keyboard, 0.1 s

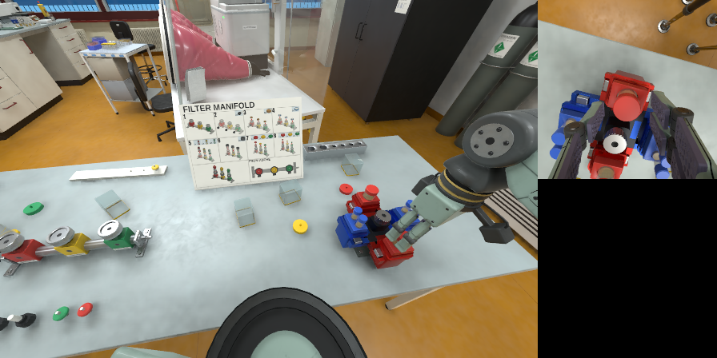R 305 381 203, 0 100 0, -92 0 -39, 54. Base. Head 11 46. Camera 548, 0 72 70, 100 0 0

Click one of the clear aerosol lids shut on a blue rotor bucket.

> a8 r17 w8 z27
